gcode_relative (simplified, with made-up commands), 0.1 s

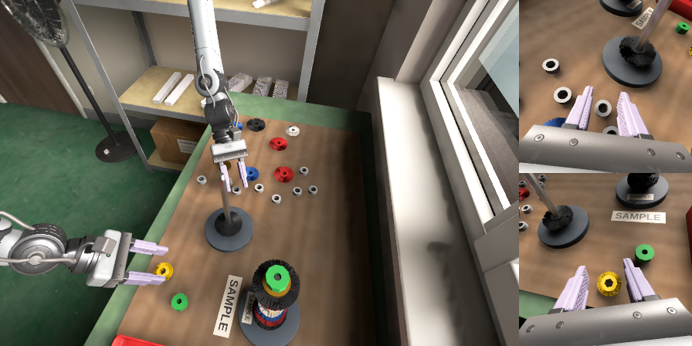R 250 -159 59, 66 38 -65, 50 -86 0, 53. L 304 113 43, 49 -59 -64, -77 -64 0, 38. Base. Camera 516 -263 615, -23 60 -77, 92 38 2

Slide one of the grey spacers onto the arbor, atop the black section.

T2 G91 G1 X-0.1 Y-0.1 Z-4.2 A0.0 B0.0 C0.0 S15.0
